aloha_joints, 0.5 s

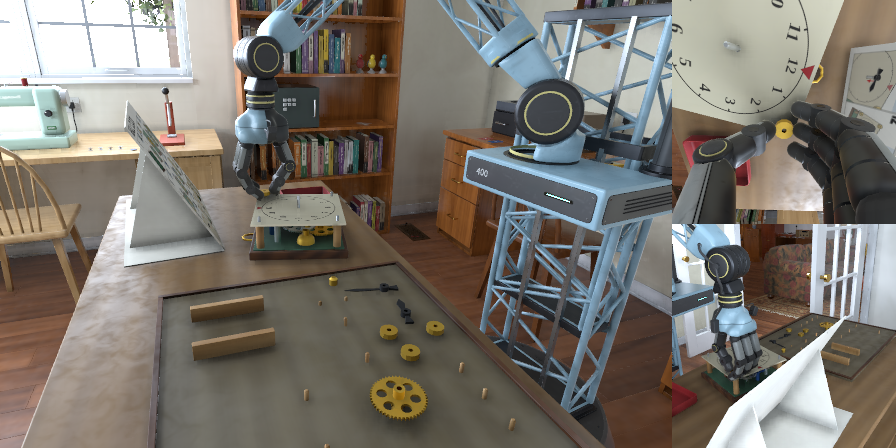R joints 55 39 43 106 -35 49 13, 634 -252 101, 0 0 -100, 99 -14 0, 20, tips 0 -22 176, 30 17 177, 0 21 179, -30 16 177. Torso joints 475. Base. Camera 912 663 396, -42 -83 -38, -90 45 2
[0.963, 0.676, 0.748, 1.854, -0.605, 0.862, 0.226, 0.13, 0.000, -0.022, 0.176, 0.030, 0.017, 0.177, 0.000, 0.021, 0.179, -0.030, 0.016, 0.177, 0.475, 0.000, 0.000, 0.000]

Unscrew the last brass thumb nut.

[1.094, 0.780, 0.956, 1.850, -0.787, 0.956, -0.617, 0.04, 0.000, -0.016, 0.173, 0.030, 0.017, 0.177, 0.000, 0.015, 0.177, -0.030, 0.016, 0.177, 0.475, 0.000, 0.000, 0.000]
